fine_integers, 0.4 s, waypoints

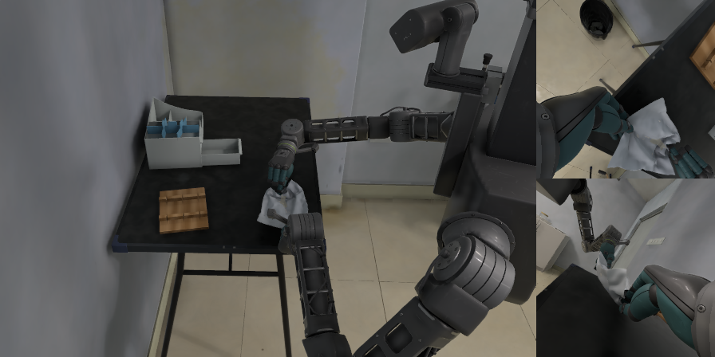R 533 -186 800, -7 62 -78, 0 78 62, 0, tips 15 44 123, 16 57 127, 6 45 63, -10 43 56. L 452 -37 826, 27 -93 -25, -13 -30 95, 0, tips 18 -46 125, 22 -58 128, 5 -38 121, -13 -47 122. Base. Camera 175 897 1737, 27 -74 -61, -94 -35 2
53280,-18564,79971,423,-29043,-10159,0,1530,4364,12285,1599,5673,12680,626,4538,6254,-1000,4339,5552,45165,-3692,82586,18405,662,3494,0,1843,-4629,12476,2225,-5751,12759,488,-3847,12095,-1296,-4665,12166,0,0,0

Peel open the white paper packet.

53352,-18732,79781,361,-28256,-12146,37,2125,8123,9839,2679,779,9402,627,4462,6267,-999,4346,5553,45122,-3522,82603,18426,673,3505,0,2249,-9146,9514,1761,-2137,10935,582,-3394,11807,-1294,-4653,12160,0,-3,-1
